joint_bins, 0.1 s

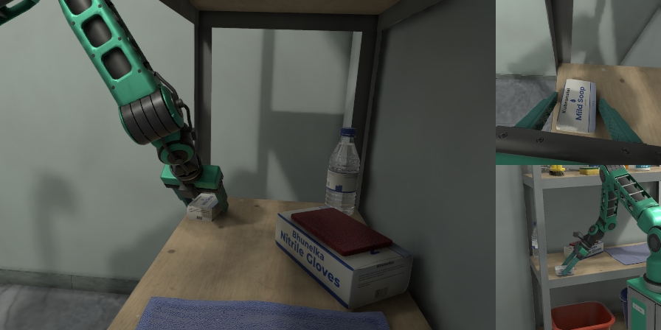R joints 88 54 -12 101 -54 8 -62, 437 -702 25, 66 -19 -72, -28 -96 0, 89. Camera -381 -747 347, 97 -7 -25, -6 -100 4

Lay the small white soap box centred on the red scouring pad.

129 129 128 127 127 128 127 178
